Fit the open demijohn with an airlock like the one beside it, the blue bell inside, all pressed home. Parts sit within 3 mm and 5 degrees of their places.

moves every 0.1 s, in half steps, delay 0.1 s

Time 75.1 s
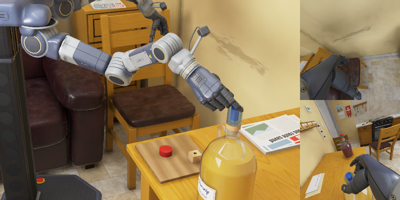C527 R564633519577563512516500401043t515507625i515587625m506543574r490541566l478539560e481644593 L515664727503600495440498420096t515512623i521394624m504394625r487393622l472396602e454619772

R486470522
R476476541e508502536
R465488561e505520551
R456504572500498500500e498540556
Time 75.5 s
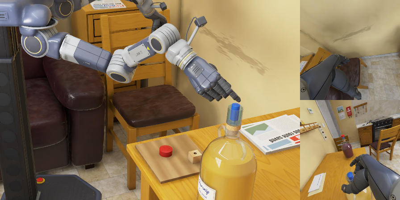C527 R561628524577563513517500401043t515507625i515587625m506543574r490541566l478539560e482643596 L515664726503600495440498420096t515512623i521394624m504394625r487393622l472396602e454619772

R450522577500496500500e490554560
R449538579
R450548575502496501500
R450556570501496503500
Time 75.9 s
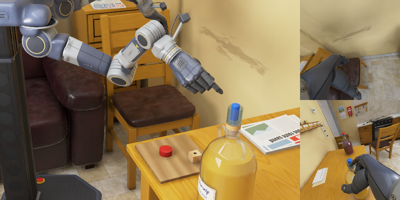C527 R551632541577562514518499402043t515507625i515587625m506543574r490541566l478539560e480654610 L515664727503600495440498420096t515512623i521394624m504394625r487393622l472396602e454619772

R452562567501496503500
R454566561
R455572559500496500500
R455576555500496500500
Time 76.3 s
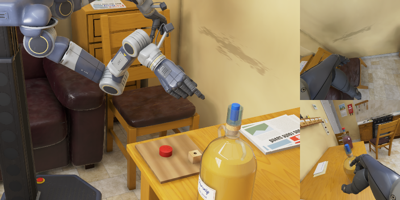C527 R541645556576563516520500402043t515507625i515587625m506543574r490541566l478539560e470670622 L515664727503600495440498420096t515512623i521394624m504394625r487393622l472396602e454619772

R458576551502496501500
R460578548502496501500
R461580546499496502500
R460582543499496502500
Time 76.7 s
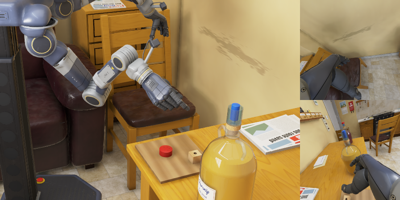C527 R532663568576563518523500403043t515507625i515587625m506543574r490541566l478539560e452686628 L515664727503600495440498420096t515512623i521394624m504394625r487393622l472396602e454619772

R461584542502496501500
R462586540502496501500
R465588537
R467586533500498500500
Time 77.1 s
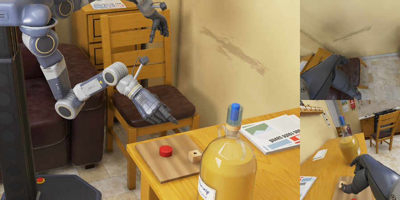C527 R524682578575564520526500403043t515507625i515587625m506543574r490541566l478539560e425699625 L515664727503600495440498420096t515512623i521394624m504394625r487393622l472396602e454619772

R469584530
R471578527502498501500
R478568524
R484556518500498500500
